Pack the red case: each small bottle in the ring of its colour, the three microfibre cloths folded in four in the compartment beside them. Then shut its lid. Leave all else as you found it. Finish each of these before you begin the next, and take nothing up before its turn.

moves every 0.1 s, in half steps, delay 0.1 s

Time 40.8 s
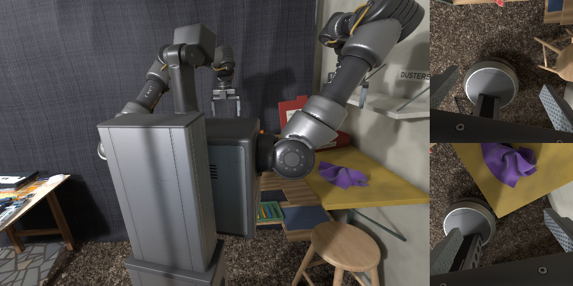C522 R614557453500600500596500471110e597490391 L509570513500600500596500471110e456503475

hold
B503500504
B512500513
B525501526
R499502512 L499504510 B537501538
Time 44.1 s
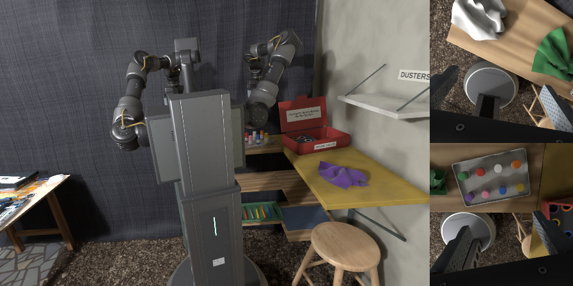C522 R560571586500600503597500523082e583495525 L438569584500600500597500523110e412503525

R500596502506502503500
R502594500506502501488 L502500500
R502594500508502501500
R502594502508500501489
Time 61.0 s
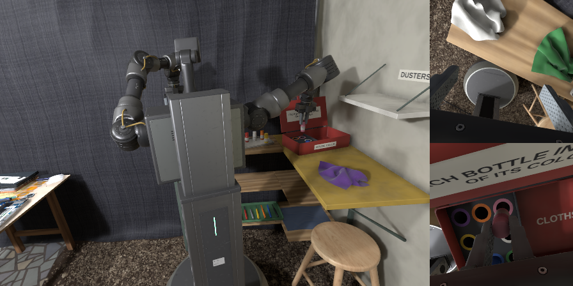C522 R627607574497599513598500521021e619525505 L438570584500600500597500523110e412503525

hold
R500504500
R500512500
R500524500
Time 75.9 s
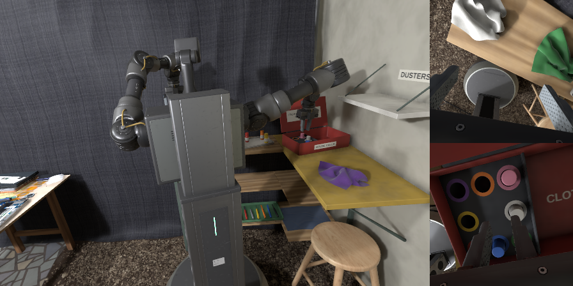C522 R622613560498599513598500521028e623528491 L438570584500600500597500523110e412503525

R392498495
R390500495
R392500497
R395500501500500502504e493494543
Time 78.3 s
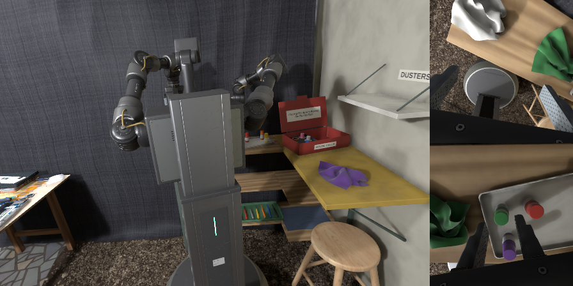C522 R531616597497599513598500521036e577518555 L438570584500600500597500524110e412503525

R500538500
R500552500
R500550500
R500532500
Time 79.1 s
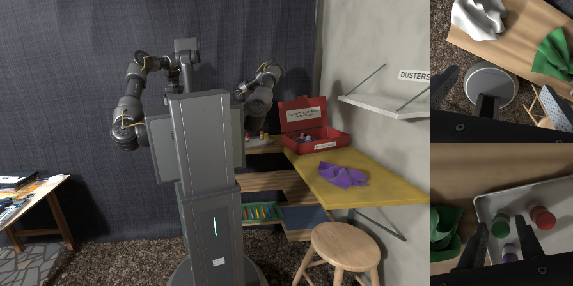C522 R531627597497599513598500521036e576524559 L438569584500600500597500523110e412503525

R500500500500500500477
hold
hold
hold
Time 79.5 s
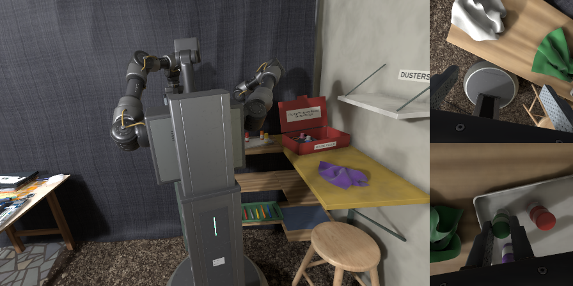C522 R531627597497599513598500521022e576524559 L438570584500600500597500523110e412503525

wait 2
R500482500
R500460498
R498434498
R500416498
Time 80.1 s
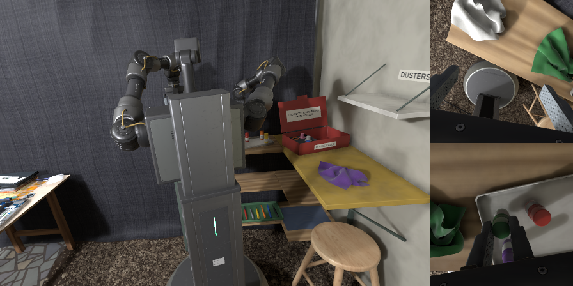C522 R531622597497599513598500521021e576522557 L438570584500600500597500523110e412503525

R500410498e514468471
R509416495e523480473
R533444478
R559472459
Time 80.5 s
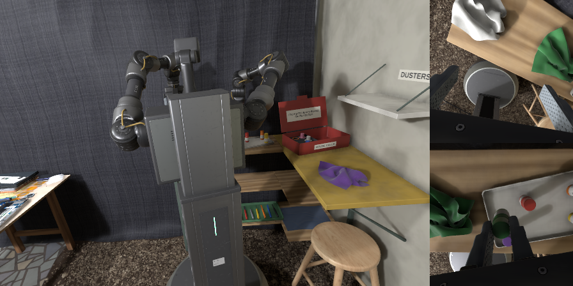C522 R532604596497599514598500521021e579515551 L438570584500600500597500523110e412503525

R577492443
R584496436e581512433
R584500436e579518429
R584500436e579526427
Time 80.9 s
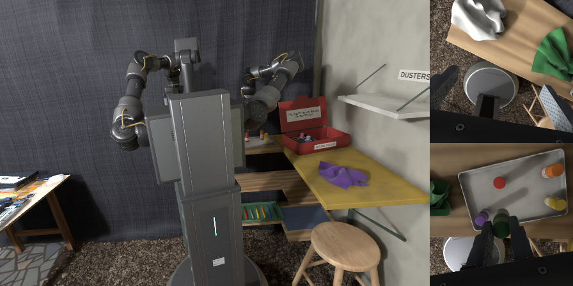C522 R548602585497599514598500521021e594516540 L438570584500600500597500523110e412503525

R586500438e572522420
R586498438e561510413
R586500436e552504406
R584498436e544500401
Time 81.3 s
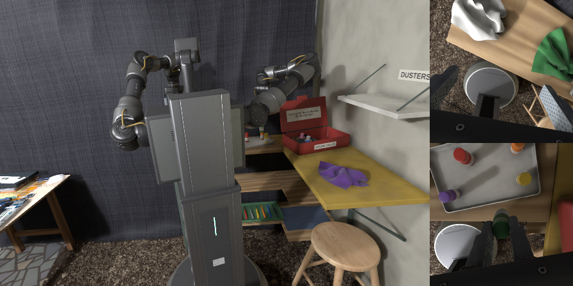C522 R565602572497599514598501521021e609520523 L438570584500600500597500523110e412503525

R586500438e535496397
R588500442e524494400
R593500449e511484405
R598498457e507486412
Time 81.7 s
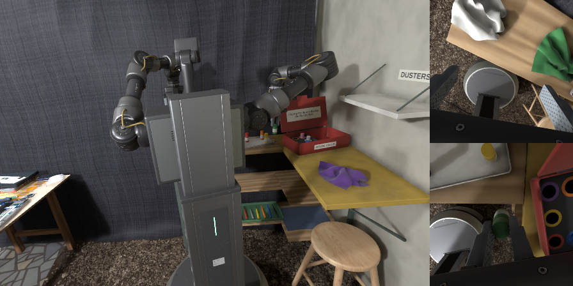C522 R583603560496599514598501521021e617521503 L438570584500600500597500524110e412503525

R603498464e505494426
R605500468
R604500472
R604500474
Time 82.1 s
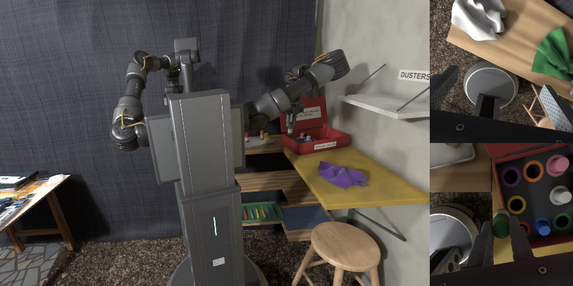C522 R603603553496599513598501521021e619520486 L438570584500600500597500523110e412503525

R604498474
R604500474
R598504476
R587510478
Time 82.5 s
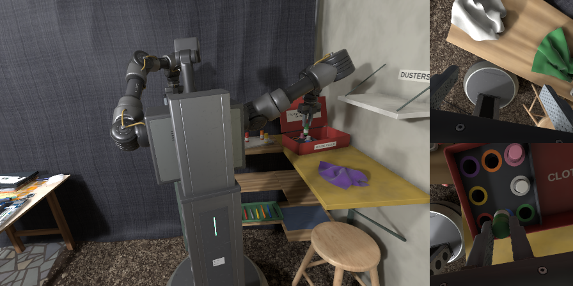C522 R624603548496599514598501521021e619520479 L438570584500600500597500523110e412503525

R554518486
R523524495
R504518500
hold
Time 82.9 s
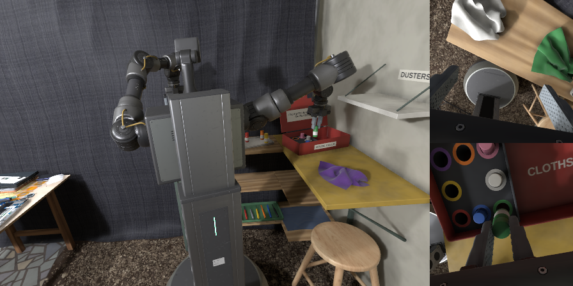C522 R634607546497599513598500521021e620522478 L438570584500600500597500523110e412503525

hold
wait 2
R500508500
R498518500
R498530500
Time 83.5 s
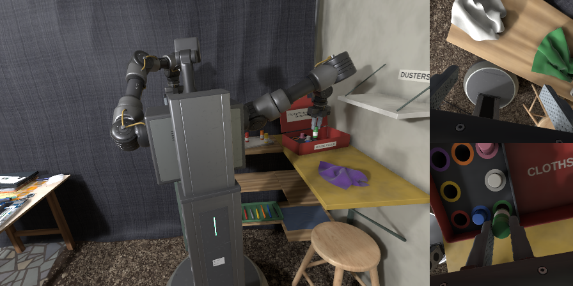C522 R634608546497599513598500521021e620523478 L438570584500600500597500523110e412503525

R500536500
R500536500
R500530498
R498526498
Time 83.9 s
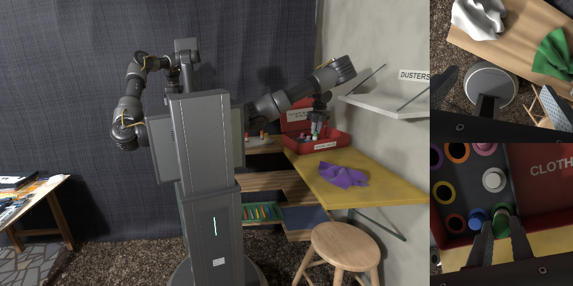C522 R634615546497599513598500521021e622526479 L438570584500600500597500523110e412503525

R498526500
R500526500
R500526500
R500526500
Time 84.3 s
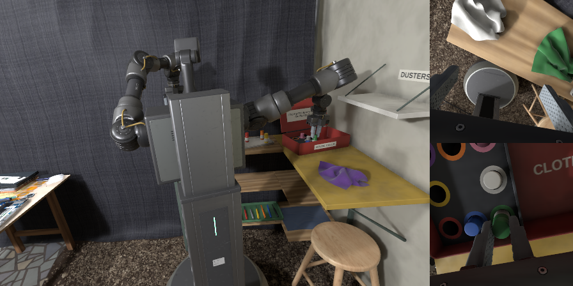C522 R633620546497599513598500521021e623529480 L438570584500600500597500523110e412503525

R500524500
R500520500
R500514500
hold
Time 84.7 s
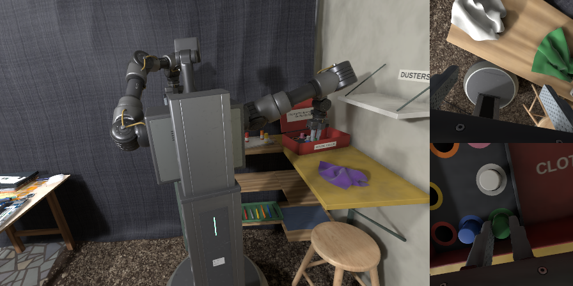C522 R634625546497599513598500521021e624531481 L438570584500600500597500523110e412503525

hold
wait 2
R500500500
R500500500500500500510
R500500500500500500505
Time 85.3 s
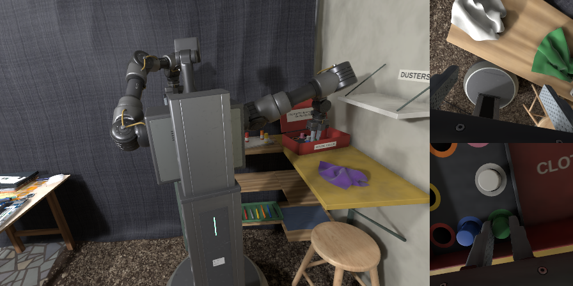C522 R634626546497599513598500521021e624532481 L438570584500600500597500523110e412503525

hold
hold
hold
hold
hold
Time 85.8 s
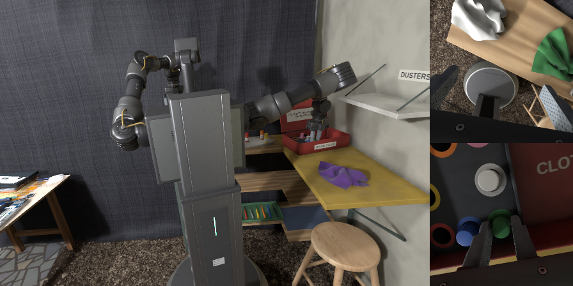C522 R634626546497599513598500521026e624532481 L438570584500600500597500523110e412503525

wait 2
R498486500
R498468500
R500448498
R494438499
R471446507
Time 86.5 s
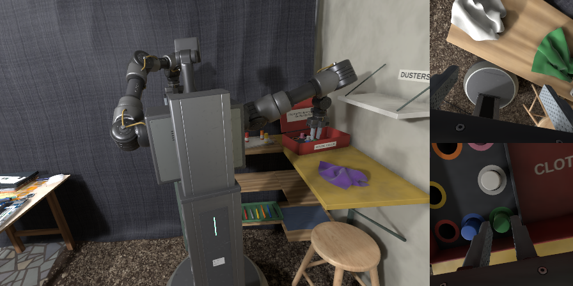C522 R634621546497599513598500521026e623529480 L438570584500600500597500523110e412503525

R442464513500500500503
R417484520
R405494521498500502504
R396500524
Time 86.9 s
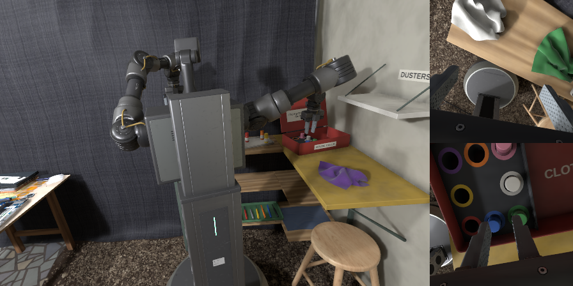C522 R624613548498599514598499521029e622525479 L438570584500600500597500523110e412503525

R396500524
R398500524
R396498524502500500504
R400500528e494500568
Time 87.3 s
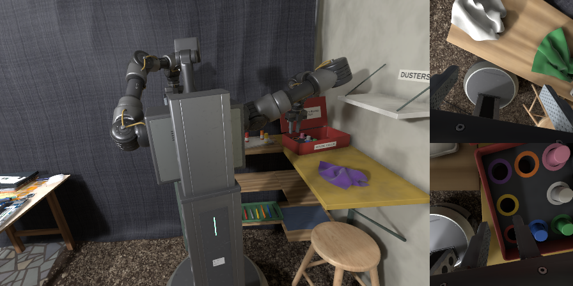C522 R603613553497599513598500521031e623528487 L438570584500600500597500523110e412503525

R405500535e482484580
R408502545e475482592
R413504554e466480597
R422506563
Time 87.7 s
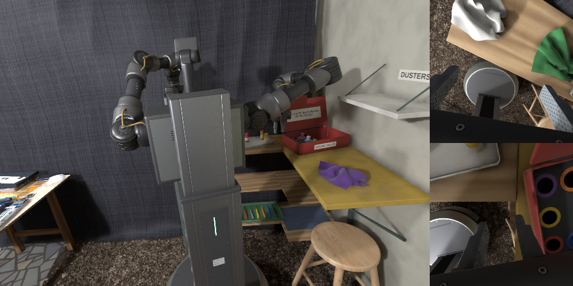C522 R583612560498599513598499520035e620526503 L438570584500600500597500523110e412503525

R427504572
R428504578e436470597
R428506580
R430506582
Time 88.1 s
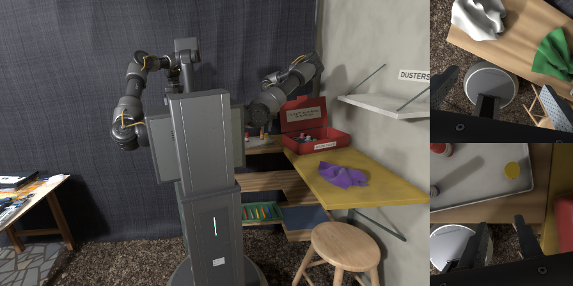C522 R568614573498599513598499520035e608519524 L438570584500600500597500523110e412503525

R430506582
R430506582
R430506578
R444504566e445508554
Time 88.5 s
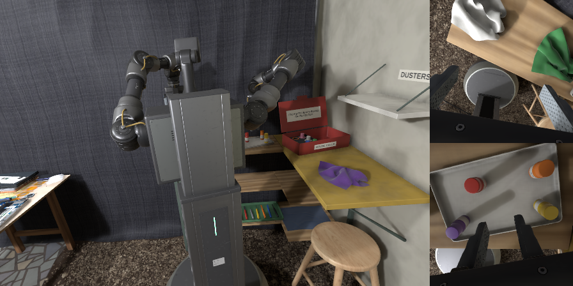C522 R553616589498599513598500520035e592515541 L438570584500600500597500523110e412503525

R460502550e467518538
R481500528e487516521
hold
hold
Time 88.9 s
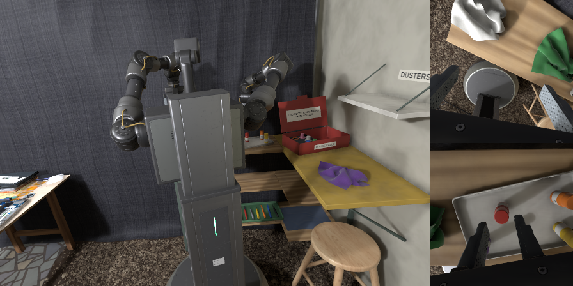C522 R544616599497599513598500521035e583517550 L438570584500600500597500524110e412503525

hold
hold
R500520500
R500540500
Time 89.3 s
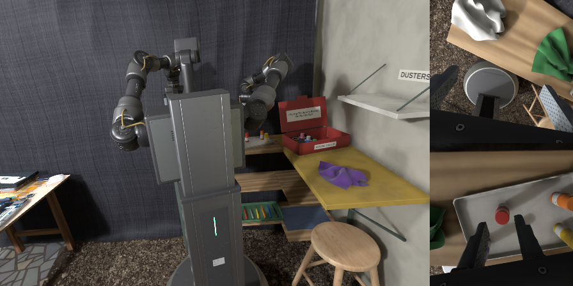C522 R544616600497599513598500521035e584518550 L438570584500600500597500523110e412503525

R500552500
R500550502
R500532500
hold
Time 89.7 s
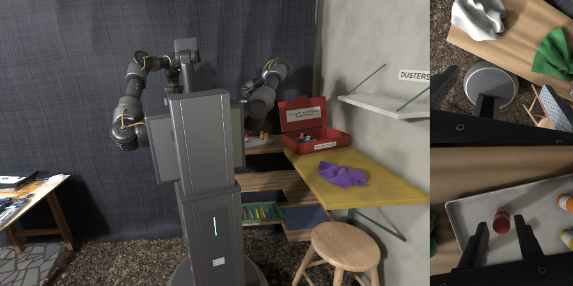C522 R544625600497599513598500521035e583522554 L438570584500600500597500523110e412503525

hold
hold
hold
R500500500500500500478
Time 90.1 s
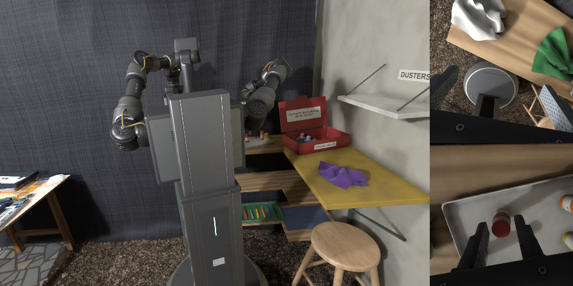C522 R544627600497599514598500521035e583523554 L438570584500600500597500523110e412503525

hold
hold
hold
hold
hold
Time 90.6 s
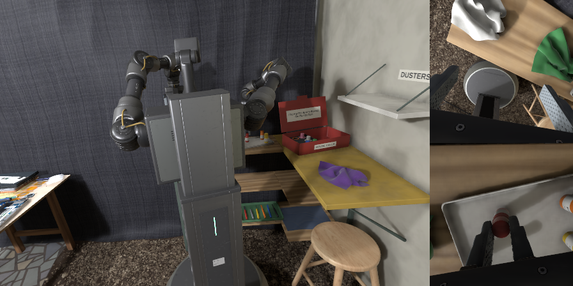C522 R544627600497599514598500521021e583523554 L438570584500600500597500523110e412503525

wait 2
R500480500
R500458500
R498430500
R498414500
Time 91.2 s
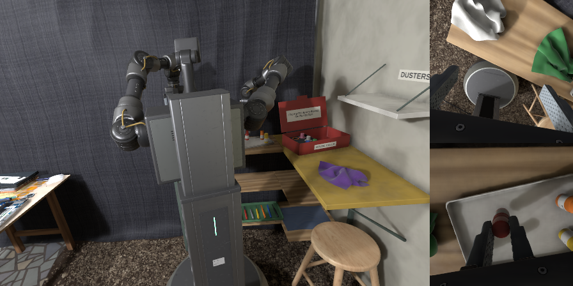C522 R544622600497599514598500521021e583521552 L438570584500600500597500523110e412503525

R502408496e506460466
R511416489e520476466
R534446466498500500500e545496457
R558476440
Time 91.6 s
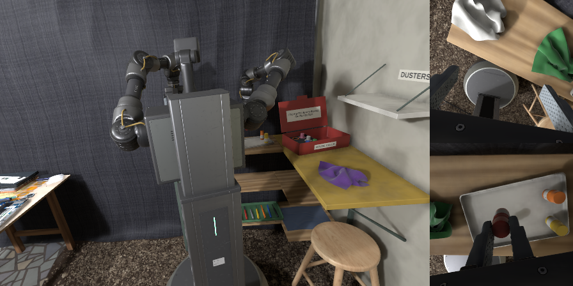C522 R546604598497599514598500521021e586514546 L438570584500600500597500523110e412503525

R574494424
R578498421e578516423
R576500419
R576500419e573528414
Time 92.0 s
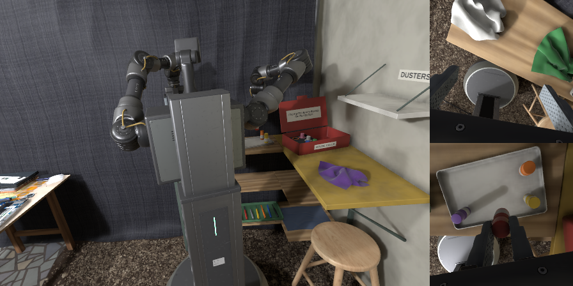C522 R560602583497599514598501521021e601516532 L438569584500600500597500523110e412503525

R576500419e562518407
R578500421e546504399
R578500421e537498394
R580500423e527492390
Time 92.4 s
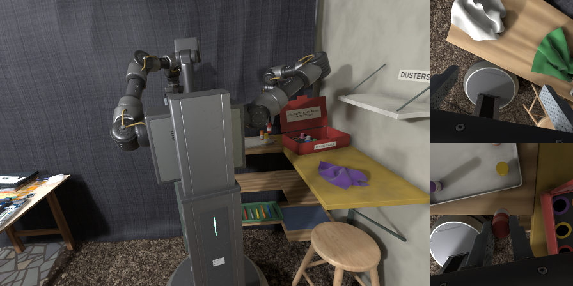C522 R576602567496599514598501521021e614521513 L438570584500600500597500523110e412503525

R581500427e517490391
R587502430e511494393
R591502434
R594500437
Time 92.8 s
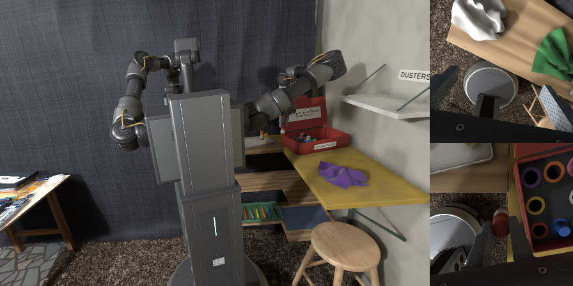C522 R593603553496599513598501521021e619520491 L438570584500600500597500524110e412503525

R590504440
R579510447
R550520468
R522526487
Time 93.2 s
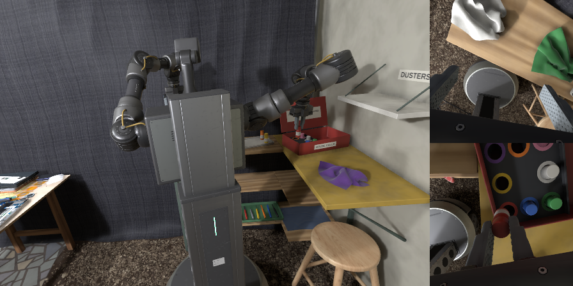C522 R610604541497599513598501521021e619521474 L438569584500600500597500523110e412503525

R504520498
hold
hold
hold
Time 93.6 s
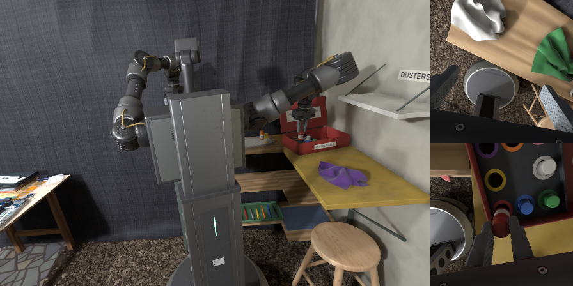C522 R611608541497599513598500521021e620523472 L438570584500600500597500523110e412503525

hold
R500508500
R500518500
R500530498
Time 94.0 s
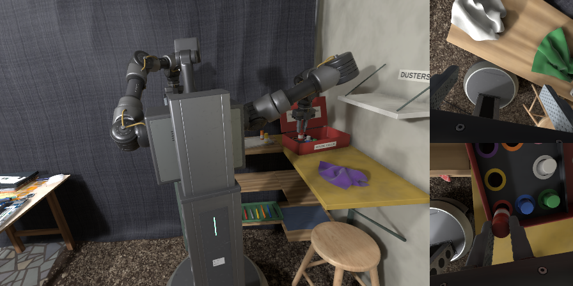C522 R611609541497599513598500521021e620523472 L438570584500600500597500523110e412503525

R500536498
R498536500
R500530500
R500526500
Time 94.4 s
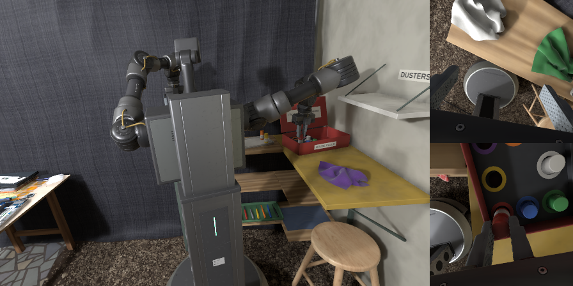C522 R611616541497599513598500521021e621526474 L438570584500600500597500523110e412503525

R498524500
R498526500
R500526498
R500526498
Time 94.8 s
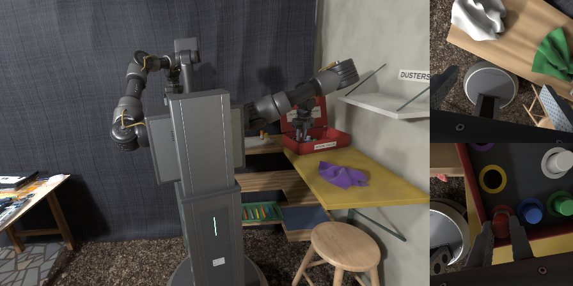C522 R611621541497599513598500521021e623529475 L438570584500600500597500523110e412503525

R500524500
R500520500
R500514500
hold
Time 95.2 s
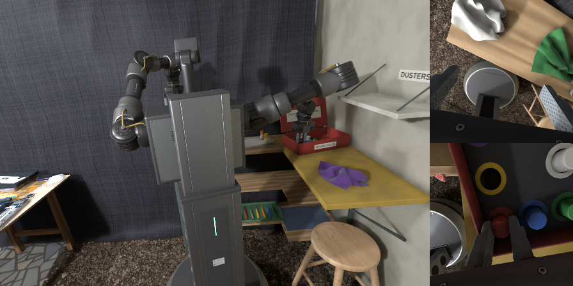C522 R611626541497599513598500521021e624531477 L438570584500600500597500523110e412503525

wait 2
R500500500
hold
R498502500
hold
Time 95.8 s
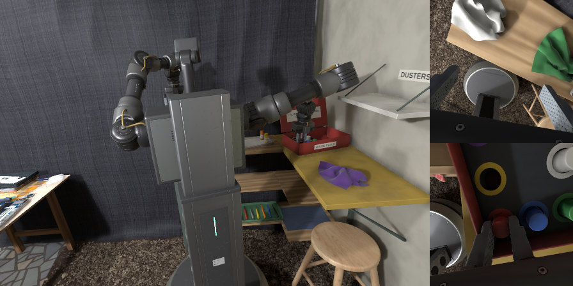C522 R611626541497599513598500521021e624531477 L438570584500600500597500523110e412503525

hold
hold
R500500500500500500510
R500500500500500500504
hold
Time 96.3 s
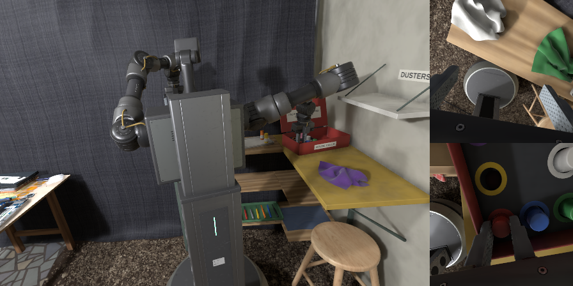C522 R611627541497599513598500521030e624532477 L438570584500600500597500523110e412503525

hold
hold
hold
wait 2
R500484500
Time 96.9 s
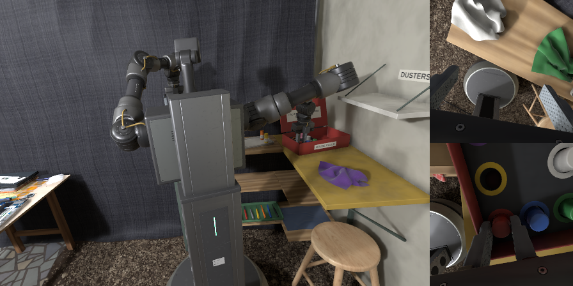C522 R611627541497599513598500521025e624532477 L438570584500600500597500523110e412503525

R500468500
R498448498
R494438501500500500503
R474448513
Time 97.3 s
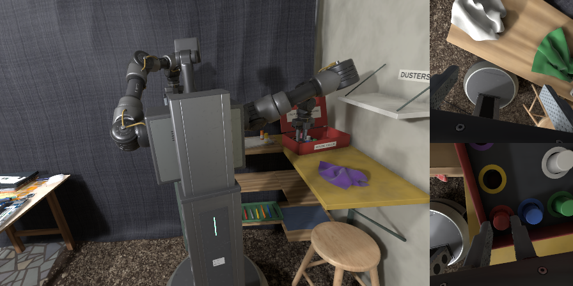C522 R611619541497599513598500521025e623529475 L438570584500600500597500523110e412503525

R452466528500500500506
R428486544
R415496550500500500503
R411500552e503512589
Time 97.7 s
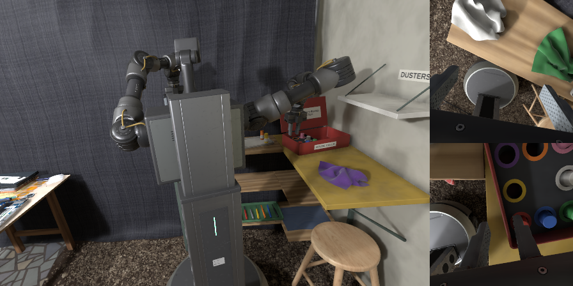C522 R600613547497599513598500521035e622526480 L438570584500600500597500524110e412503525

R411500550e492500596
R409500550e486498599
R410502548e478494600
R410504548e462476598
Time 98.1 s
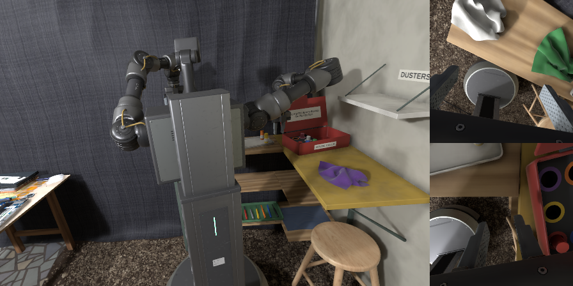C522 R582613557498599513598500520034e621528500 L438570584500600500597500523110e412503525

R408504547
R405504549
R403504549
R405506549
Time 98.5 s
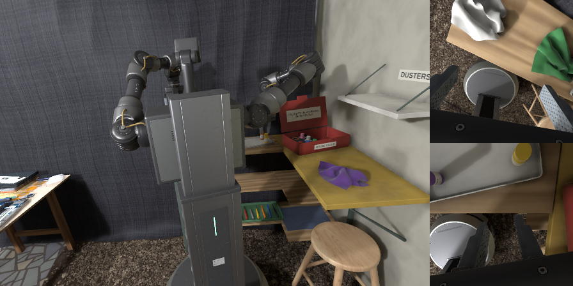C522 R564614566498599513598499520034e610520520 L438570584500600500597500523110e412503525

R406506547
R406506547
R408504547e419488573
R421502541e440506559
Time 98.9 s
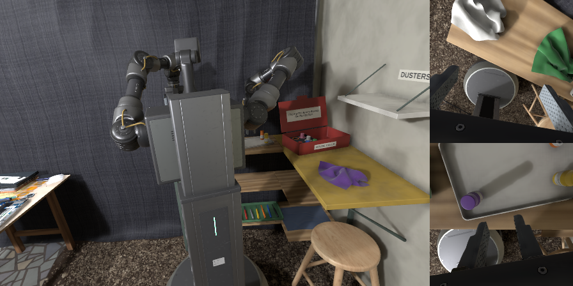C522 R544616576498599513598500520034e592512538 L438570584500600500597500523110e412503525

R442502529e465516542
R470502517e483512522
hold
hold
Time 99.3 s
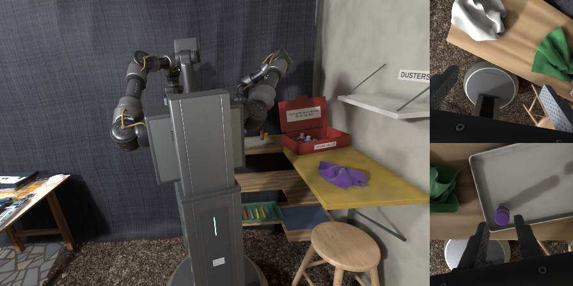C522 R534617581498599513598500520034e582514548 L438570584500600500597500523110e412503525

R500498500
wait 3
R500498500
hold
R500498500
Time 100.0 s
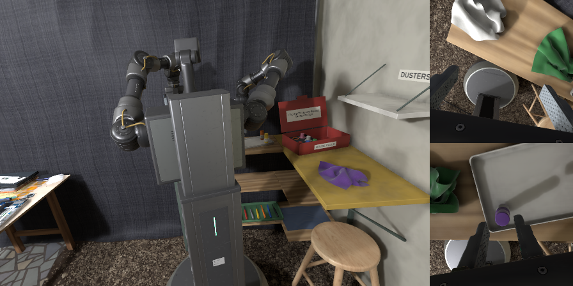C522 R534616581497599513598500521034e582514548 L438570584500600500597500523110e412503525

hold
hold
R500520500
R500540500
R502552498
